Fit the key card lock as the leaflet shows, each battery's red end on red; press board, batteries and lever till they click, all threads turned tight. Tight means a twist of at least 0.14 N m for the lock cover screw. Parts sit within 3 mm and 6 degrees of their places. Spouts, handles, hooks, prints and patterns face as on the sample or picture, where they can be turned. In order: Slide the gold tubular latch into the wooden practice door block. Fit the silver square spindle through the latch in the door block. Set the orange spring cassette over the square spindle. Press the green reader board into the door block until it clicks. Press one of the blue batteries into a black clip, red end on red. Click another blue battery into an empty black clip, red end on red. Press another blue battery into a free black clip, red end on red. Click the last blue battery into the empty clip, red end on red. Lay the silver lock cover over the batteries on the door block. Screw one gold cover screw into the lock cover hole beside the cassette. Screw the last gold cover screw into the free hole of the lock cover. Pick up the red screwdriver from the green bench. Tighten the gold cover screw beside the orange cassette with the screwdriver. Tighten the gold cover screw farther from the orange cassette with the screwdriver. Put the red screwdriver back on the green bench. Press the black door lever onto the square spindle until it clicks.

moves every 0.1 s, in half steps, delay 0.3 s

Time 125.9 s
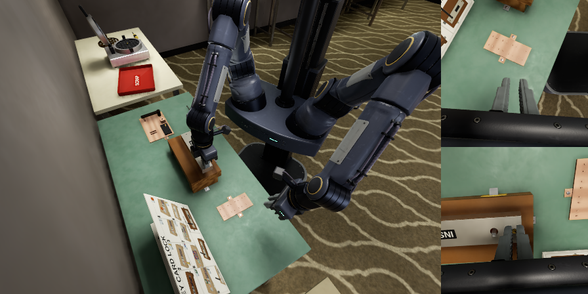C550 R482670371500600500550500413006e505552416 L534659327462586533566500575013e596555350

R502500501500626500500
R502500501500626500500
R502500501500624500500
R502500501500622500500
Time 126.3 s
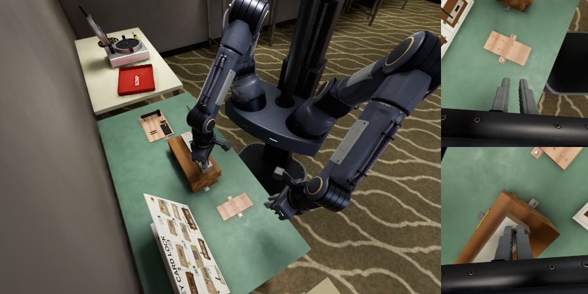C550 R482670371500600500455500411006e516554412 L534659327462586533566500575013e596555350

R501500502500624500500
R501500502500626500500
R501500502500624500500
R501500502500616500500
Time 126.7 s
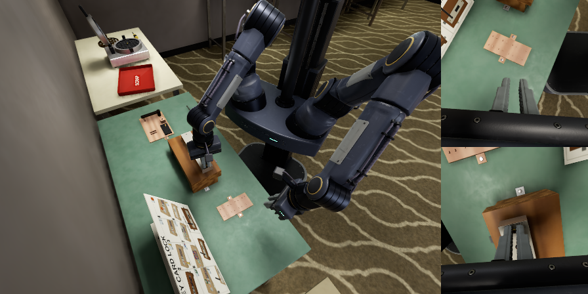C550 R482670371500600500406500467006e527558408 L534659327462586533566500575013e596555350

R501500502500576500500e531528486
hold
hold
R501500502500500500500
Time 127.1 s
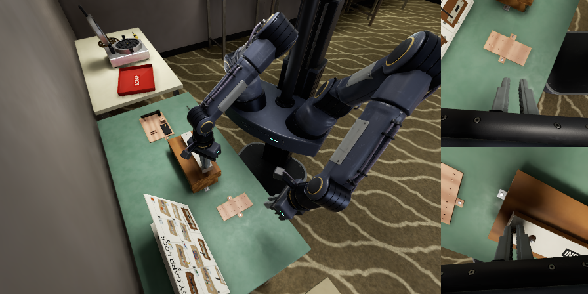C550 R482670371500600500414500550006e536565404 L534659327462586533566500575013e596555350

R501500502500500500516
hold
hold
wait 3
R499496502
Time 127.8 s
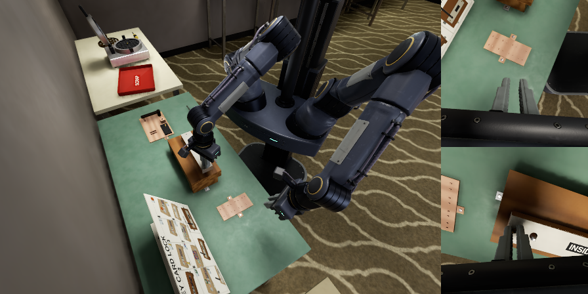C550 R482670371500600500421500562006e538566403 L534659327462586533566500575013e596555350

R499484502
R497470505498494501500
R489462520500482500500
R473460540500468500500
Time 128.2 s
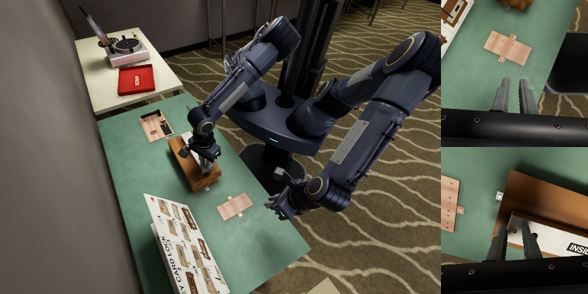C550 R483670371500600500421500562022e538567403 L534659327462586533566500575013e596555350

R456468561500450500500
R444480577500434500500
R440494586500420500500
R439500589500412500500
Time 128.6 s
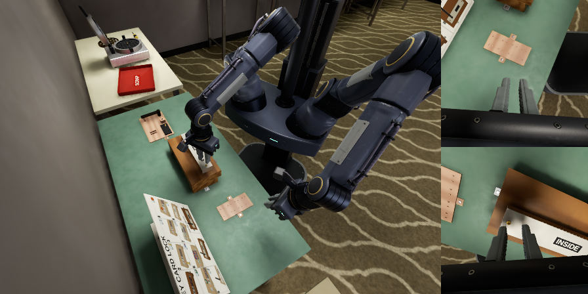C550 R480664375500600500414500552022e536561407 L534659327462586533566500575013e596555350

R441506584500408500500
R441510584501402502500
R443512581501400502500
R444512579500402500500
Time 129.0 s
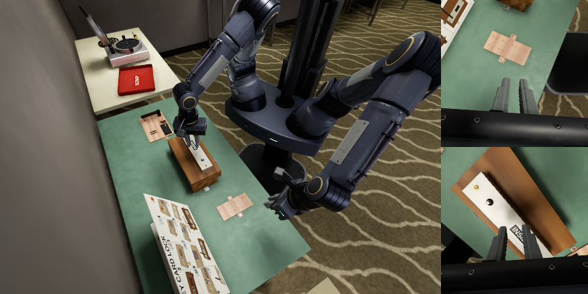C550 R468662391500600500400500501022e521551416 L534659327462586533566500575013e596555350

R447514574500404500500
R447518574500404500500
R448520576500402500500
R446522578500402500500
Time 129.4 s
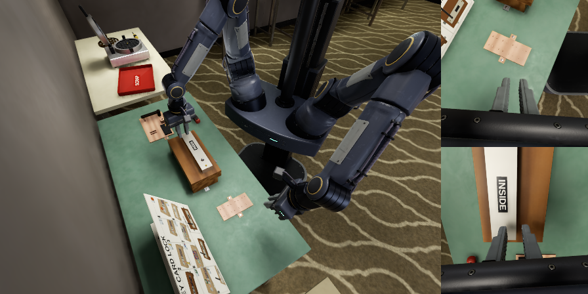C550 R458664406500600500417500444022e502545428 L534659327462586533566500575013e596555350

R446524578501404502500
R443528581501406502500
R443532581500410500500
R443536581500416500500
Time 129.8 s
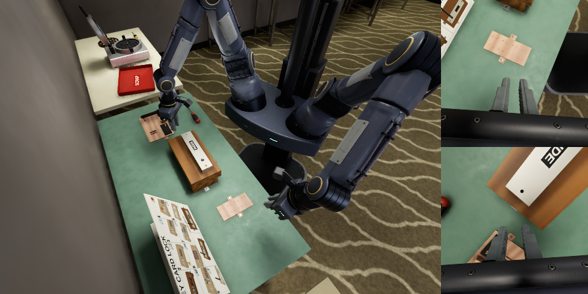C550 R447668421501600500472500404022e485545441 L534659327462586533566500575013e596555350

R450542575500428500500
R459544563501444502500
R472540543501462502500
R485530523500478500500
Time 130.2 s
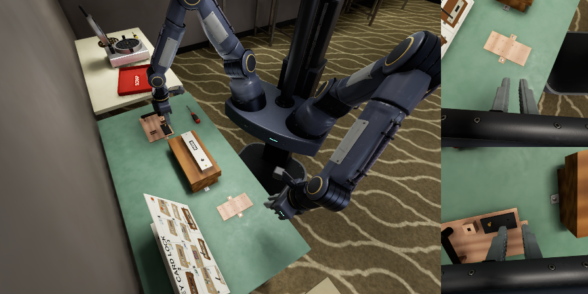C550 R433675439500600500544499410022e472549452 L534659327462586533566500575013e596555350

R496514509500490500500
hold
hold
hold
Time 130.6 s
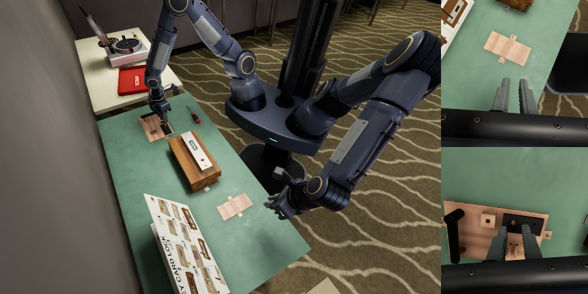C550 R427683448500600500568499427022e463555457 L533659327462587533566500575013e596555350

R502510499
R502520499
R502530499
R502530499
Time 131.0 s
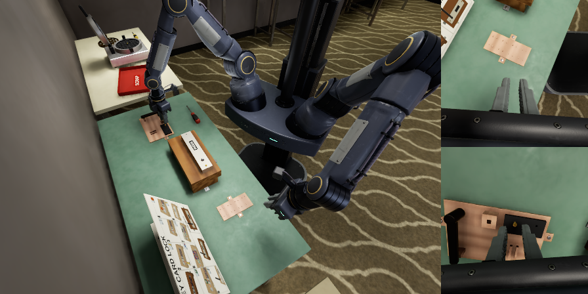C550 R427684449500600500569500428022e462556457 L533659327462587533566500575013e596555350

R502520499
hold
R501498502
hold
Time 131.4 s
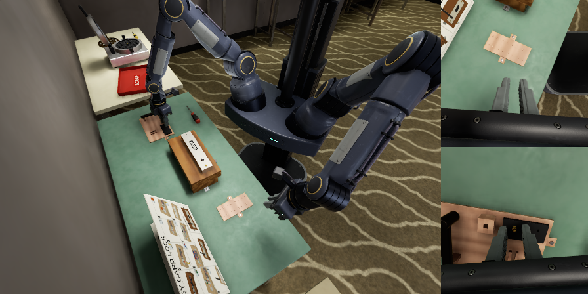C550 R427689448500600500569500428022e459559456 L533659327462587533566500575013e596555350

R501498502500500500478
hold
hold
hold
hold
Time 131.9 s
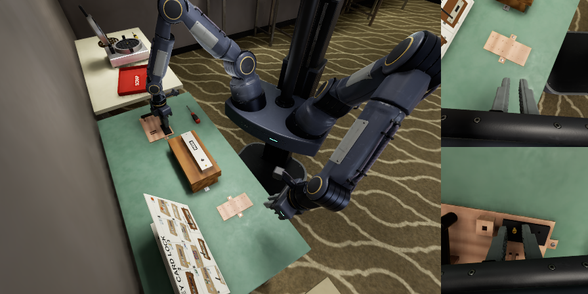C550 R427690448500600500569500428022e458560456 L533659327462587533566500575013e596555350

hold
R502496501
R502484501500496500500
R502468499500490500500
R505448497500470500500
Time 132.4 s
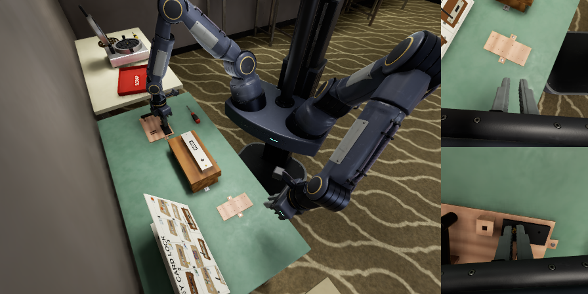C550 R427690448500600500569500428006e458560456 L533659327462587533566500575013e596555350

R510434491500446500500
R518426483500424500500
R524428475500410500500
R531436467500402500500
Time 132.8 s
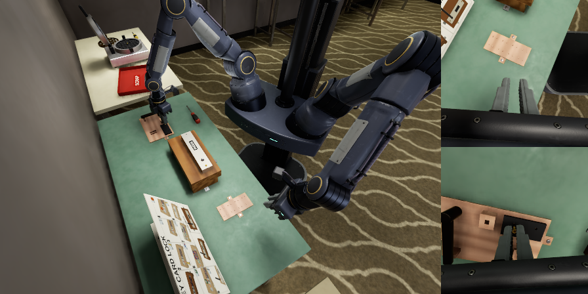C550 R427684448500600500576500435006e462556458 L533659327462587533566500575013e596555350

R534448464500402500500
R539458461500400500500
R541466458500402500500
R542472456500400500500
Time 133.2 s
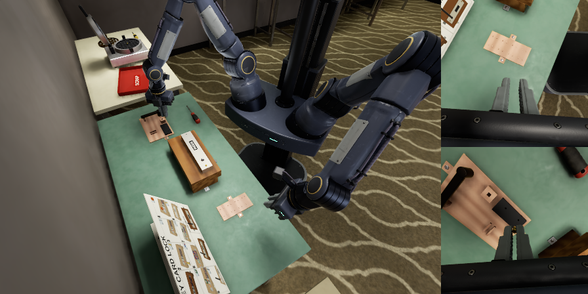C550 R432670443500600500599500490006e472548466 L534659327462587533566500575013e596555350

R545478453500400500500
R545484453500402500500
R547488450500402500500
R550494447500402500500
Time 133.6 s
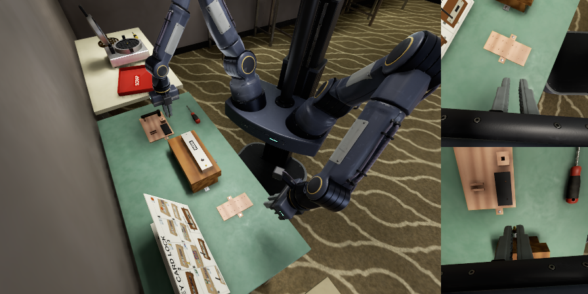C550 R440662434500600500581500558006e477545470 L533659327462587533566500575013e596555350

R556500444499402498500
R554510446499416498500e487504468
R547518450498430501500
R534522466498450501500
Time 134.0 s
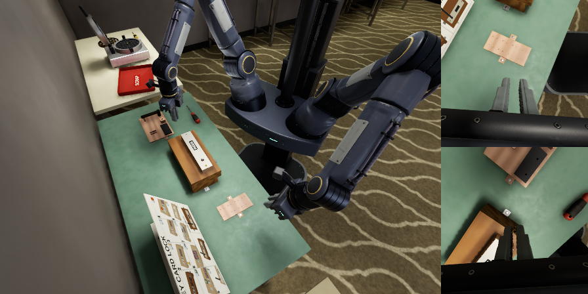C550 R449660424499600500523500597006e478544469 L533659327462587533566500575013e596555350

R517522485500472500500
R507514494
hold
hold
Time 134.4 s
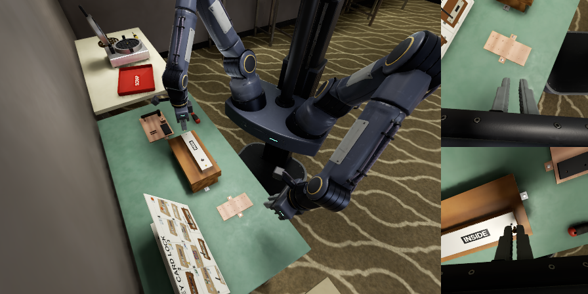C550 R459663414500600500472500596006e475545463 L534659327462586533566500575013e595555350

hold
hold
hold
R501500502
